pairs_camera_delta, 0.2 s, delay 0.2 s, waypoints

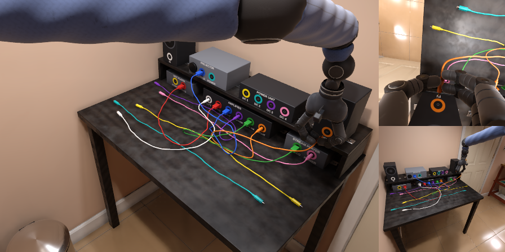R 395 49 987, 3 78 63, -75 -40 53, 0, tips 0 -13 159, 15 9 160, -15 10 161. Base. Camera 775, 1 -80 -60

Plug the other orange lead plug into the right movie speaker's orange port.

position x=+6 y=-4 z=+4 grip=-1 thumb thumb_x=+0 thumb_y=+18 thumb_z=-12 index index_x=+0 index_y=-14 index_z=-8 middle middle_x=+0 middle_y=-17 middle_z=-9 | base forward=+0 left=+0 turn_left=+0.0
